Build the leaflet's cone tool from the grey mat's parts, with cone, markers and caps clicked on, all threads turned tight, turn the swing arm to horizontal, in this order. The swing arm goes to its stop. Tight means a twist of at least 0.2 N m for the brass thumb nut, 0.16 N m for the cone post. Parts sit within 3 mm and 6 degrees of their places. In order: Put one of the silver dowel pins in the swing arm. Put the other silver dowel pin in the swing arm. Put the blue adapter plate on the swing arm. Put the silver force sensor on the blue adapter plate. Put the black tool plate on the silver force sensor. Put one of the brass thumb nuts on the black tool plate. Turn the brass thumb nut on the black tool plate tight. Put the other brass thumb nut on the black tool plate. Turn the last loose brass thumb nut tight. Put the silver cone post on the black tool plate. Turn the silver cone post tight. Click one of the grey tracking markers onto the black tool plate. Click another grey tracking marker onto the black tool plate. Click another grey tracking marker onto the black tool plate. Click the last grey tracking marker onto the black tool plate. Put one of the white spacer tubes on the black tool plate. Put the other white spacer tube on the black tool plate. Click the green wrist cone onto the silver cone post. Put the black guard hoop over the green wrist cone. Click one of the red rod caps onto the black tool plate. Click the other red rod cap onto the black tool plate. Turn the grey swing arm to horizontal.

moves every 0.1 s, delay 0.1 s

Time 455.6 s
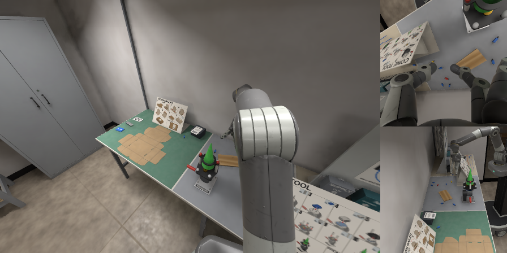C538 R574628374514596477450526582030t500472676i530622659m500525678r470625657e534539298

R530501486495524498500
R531501484495524499500
R531502483495525499500
R531503483495525499500
R530504482495524500500
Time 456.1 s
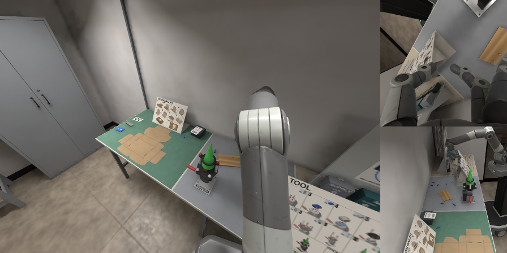C538 R590629366502593464494536593030t500472676i530622659m500525678r470625657e539545306

R530503480495524501500
R529503480495524501500
R527504481496523501500
R524506483496520501500e517510509
R520507485497516501500e514509509
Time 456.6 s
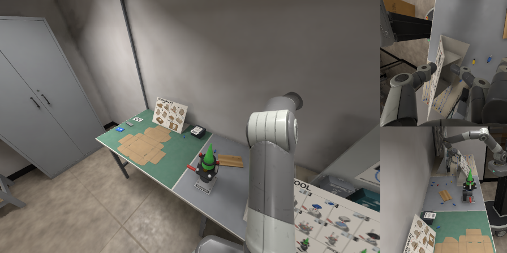C538 R605631355483590460535544583030t500472676i530622659m500525678r470625657e550550312

R515510488498512501500e511507506
R507514490499508501500
R501517491
R496521491
R493524490500500500500
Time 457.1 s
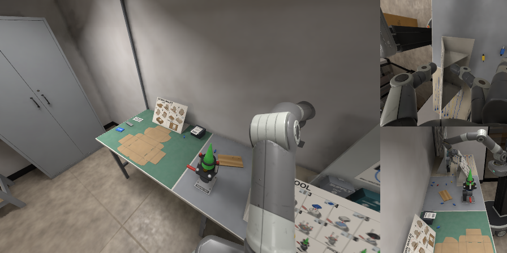C538 R610638349475588460547547575030t500472676i530622659m500525678r470625657e554553315

R493522490
R495517492t500504500i500502498m500495500
R497509496t500505500
Rt500505500m500495500
Rt500505500m500495500
